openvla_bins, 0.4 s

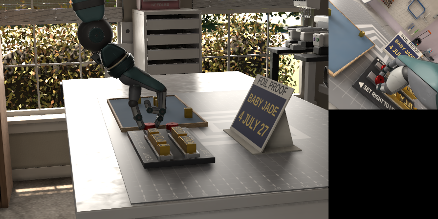R -35 30 1252, 2 98 22, 98 -6 19, 9, tips 11 30 125, 20 65 125, 7 43 70. Base. Camera 348, -2 -98 -22

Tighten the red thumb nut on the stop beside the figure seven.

128 128 128 128 128 128 33 127 113 131 125 143 131 128 128 128 128 128 128
